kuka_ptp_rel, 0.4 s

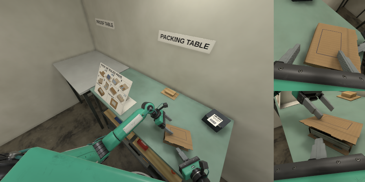R joints -44 14 -2 133 47 -28 133, 347 -186 950, 80 45 -39, 52 -85 8, 0. L joints 22 2 -37 91 -118 78 -44, 488 -143 963, -14 -81 -58, -98 3 20, 100. Torso joints 796. Base. Camera 132 15 1592, 71 15 -69, 21 -98 0

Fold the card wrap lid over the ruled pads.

R: PTP_REL {A1 4.62, A2 3.55, A3 -3.06, A4 5.28, A5 -7.29, A6 -15.90, A7 1.57}
L: PTP_REL {A1 -1.39, A2 0.25, A3 -0.18, A4 -0.39, A5 -0.52, A6 -1.10, A7 -0.03}
